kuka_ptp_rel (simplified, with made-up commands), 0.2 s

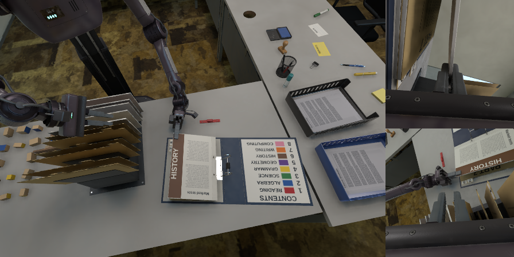R joints 96 38 -94 84 -54 28 101, 585 -37 1132, 7 66 -75, 73 -54 -41, 13. L joints 15 19 -31 46 -10 43 -60, 609 147 819, 82 -58 1, 11 19 98, 4. Torso joints 820. Base. Camera 982 62 1616, -41 20 -89, 52 85 -5

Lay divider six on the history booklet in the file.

R: PTP_REL {A1 5.13, A2 2.72, A3 -4.21, A4 3.07, A5 -5.03, A6 1.93, A7 -6.54}
L: PTP_REL {A1 -0.32, A2 0.24, A3 0.18, A4 0.88, A5 -0.03, A6 -0.49, A7 0.09}
L: GRIP(0.3)
SET_torso({t1 -2.2})
